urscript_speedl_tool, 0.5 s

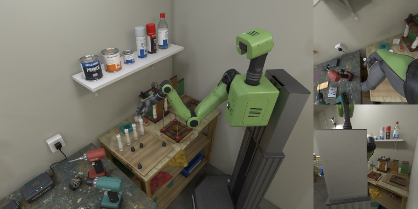R -130 706 889, -48 53 -70, -52 47 71, 60, tips 15 10 124, 24 84 126, 7 84 125, -10 40 66. Base. Camera 1067, -3 58 81, 100 5 0

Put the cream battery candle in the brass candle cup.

speedl(in_tool([-0.002, 0.083, -0.021, -0.17, -0.04, 0.03]), a=5)
rq_move(124)
set_thumb([0.001, 0.011, 0.000])
set_index([0.000, -0.008, 0.000])
set_middle([0.000, -0.010, 0.000])
set_ring([0.000, 0.000, 0.000])
set_base([0.000, 0.000, -0.002])
